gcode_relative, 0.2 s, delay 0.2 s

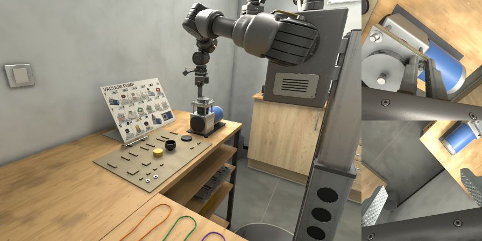R 338 -302 532, 0 0 -100, 53 85 1, 110. L 515 -82 190, 0 0 -100, 36 -93 0, 12. Base. Camera -9 886 444, 53 -78 -34, -83 -56 0

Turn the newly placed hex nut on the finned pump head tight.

T2 G91 G1 X-0.2 Y-1.1 Z-0.1 A-0.1 B0.2 C-16.8 S0.3
